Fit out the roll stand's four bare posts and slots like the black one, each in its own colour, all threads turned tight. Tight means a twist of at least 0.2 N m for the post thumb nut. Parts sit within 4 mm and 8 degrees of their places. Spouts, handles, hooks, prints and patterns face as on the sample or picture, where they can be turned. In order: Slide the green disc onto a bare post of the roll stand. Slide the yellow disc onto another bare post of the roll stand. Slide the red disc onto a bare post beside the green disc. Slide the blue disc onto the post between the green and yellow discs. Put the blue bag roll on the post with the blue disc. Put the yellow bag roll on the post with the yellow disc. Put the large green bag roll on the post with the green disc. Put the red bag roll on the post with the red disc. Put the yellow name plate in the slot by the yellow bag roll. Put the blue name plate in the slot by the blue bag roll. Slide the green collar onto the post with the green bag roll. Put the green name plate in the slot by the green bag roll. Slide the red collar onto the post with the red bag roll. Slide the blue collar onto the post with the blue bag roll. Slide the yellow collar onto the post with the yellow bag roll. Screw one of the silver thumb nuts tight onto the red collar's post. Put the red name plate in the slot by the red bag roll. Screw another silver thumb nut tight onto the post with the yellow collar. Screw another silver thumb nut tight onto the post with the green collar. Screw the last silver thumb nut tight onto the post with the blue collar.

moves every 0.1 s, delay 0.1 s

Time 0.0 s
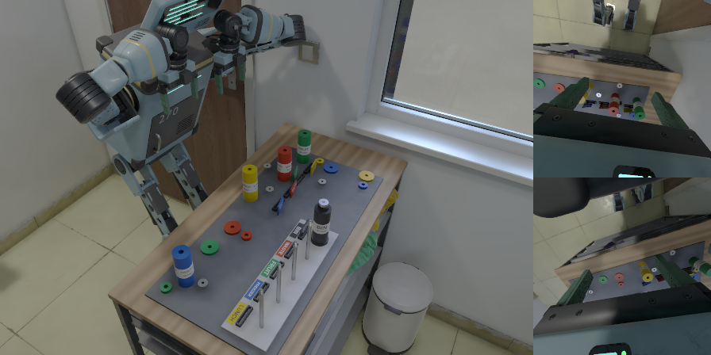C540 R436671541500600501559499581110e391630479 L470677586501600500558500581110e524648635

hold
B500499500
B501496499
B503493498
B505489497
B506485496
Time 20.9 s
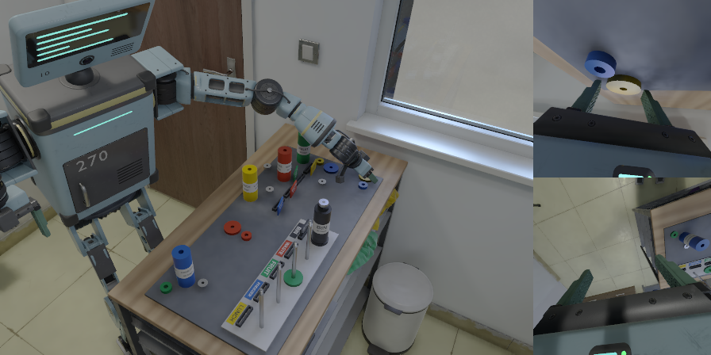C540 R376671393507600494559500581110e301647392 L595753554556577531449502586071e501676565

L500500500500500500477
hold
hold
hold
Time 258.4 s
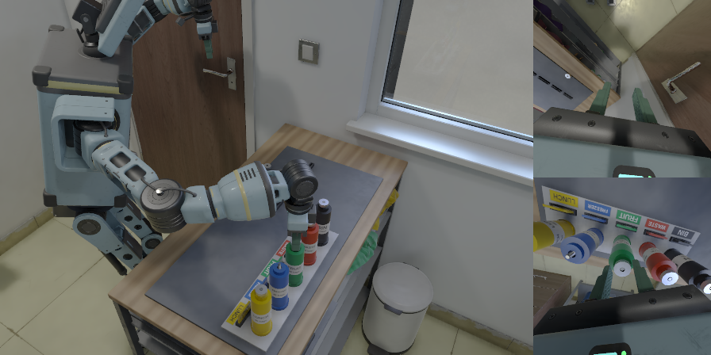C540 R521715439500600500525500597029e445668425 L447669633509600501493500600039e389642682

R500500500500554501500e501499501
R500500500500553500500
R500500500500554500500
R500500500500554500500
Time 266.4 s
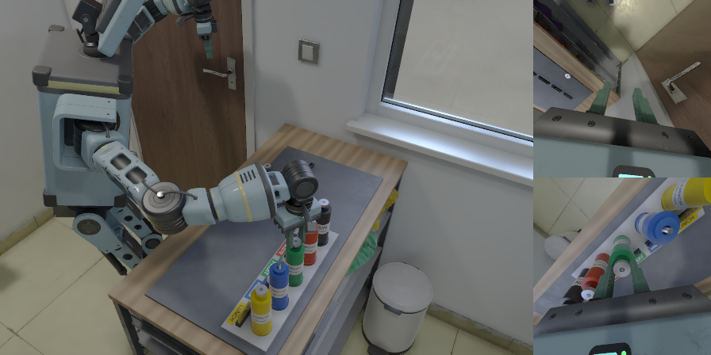C540 R521715439499600500407500462028e445670425 L447669633509600501492500600039e389642682

R501499499500535500500
R501499499500534500500
R500499499500534500500
R500499499500534500500
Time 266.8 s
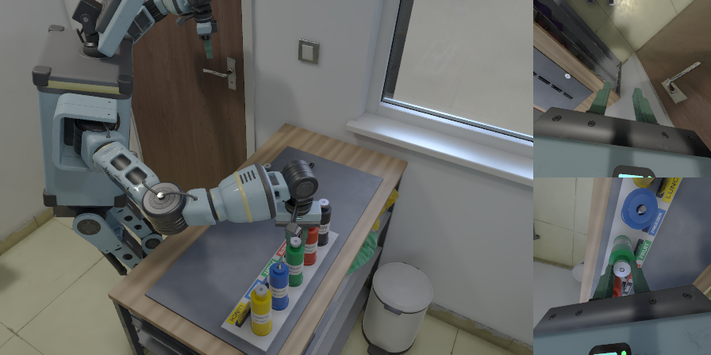C540 R521715439500600500400500507028e445670425 L447669633509600501493500600039e389642682

R500499499500534500500
R500499499500535500500
R500499499500535500500
R500499499500534500500
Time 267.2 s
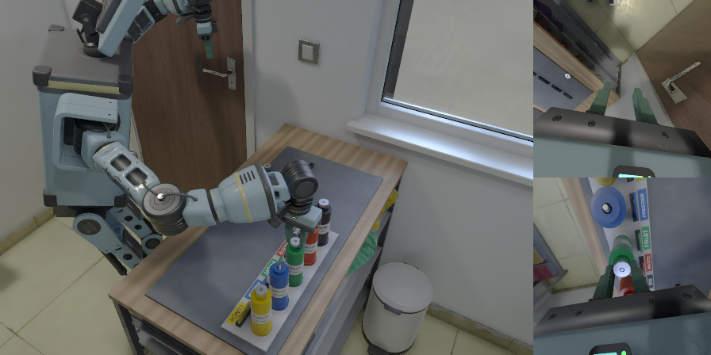C540 R521715439500600500421500562028e445671425 L447669633509600501492500600039e389642682

R500499499500531500500
R500499499500520500500
hold
hold
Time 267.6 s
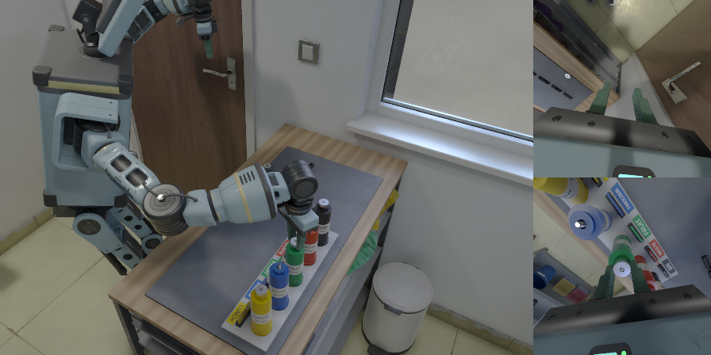C540 R521715439500600500449500586028e445672425 L447669633509600501492500600039e389642682

hold
R500499499500477500510e500495499
R500499499500454500508
R500499499500446500500
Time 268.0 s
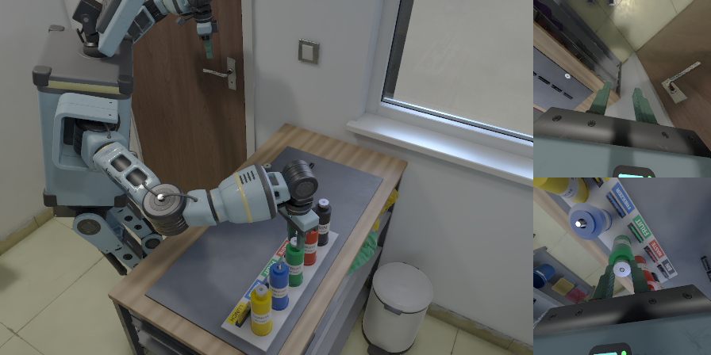C540 R521715439500600500438500579032e445671425 L447669633509600501493500600039e389642682

R500501500499446500500
R500500500499447500500
R500500500500447500500
R500500500500446500500
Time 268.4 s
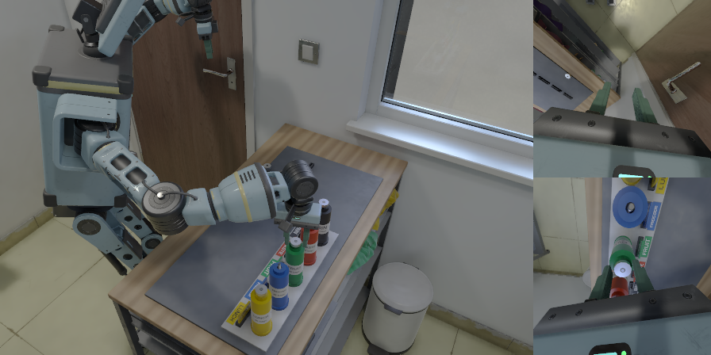C540 R521715439500600500400500499036e445670425 L447669633509600501493500600039e389642682

R500500500500446500500
R500500500500446500500
R500500500500446500500
R500500500500446500500
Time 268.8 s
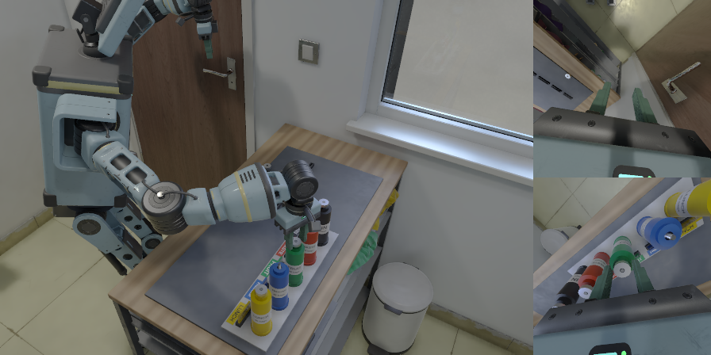C540 R521715439500600500433500426036e445670425 L447669633509600501493500600039e389642682

R500500500500447500500
R500500500500447500500
R500500500500446500500
R500500500500446500500
